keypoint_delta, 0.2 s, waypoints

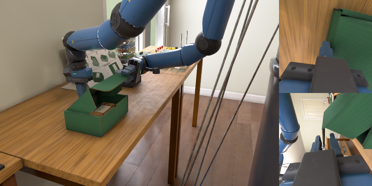R -57 278 889, -36 -1 -93, -19 98 7, 26. L -225 366 888, 7 100 -2, 93 -7 -36, 0. Base. Camera 439, 0 36 93, 100 0 0

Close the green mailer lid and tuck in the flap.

R500500500501496500499505501 L500500500504500498496501502 B500500500
